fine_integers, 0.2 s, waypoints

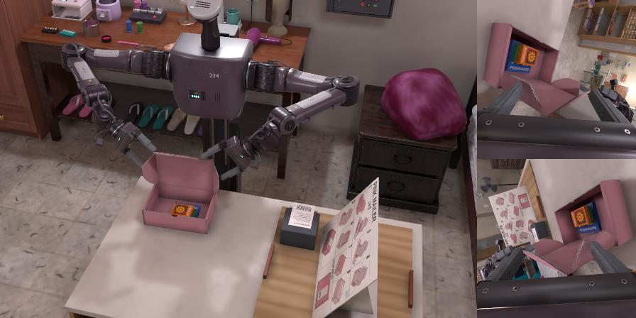R 460 -131 232, 25 80 -55, -20 -51 -84, 108. L 461 113 233, 23 -80 -55, 19 -52 83, 108. Base. Camera 1872 487 1450, -76 -16 -63, -21 98 1
46008,-13102,23192,-21201,3711,-1519,10774,46051,11269,23277,21302,3491,1413,10779,0,0,0

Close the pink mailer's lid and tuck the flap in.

44809,-12581,22975,-21066,-65,-3059,10774,44812,10777,23064,21138,-250,2908,10779,0,3,-1
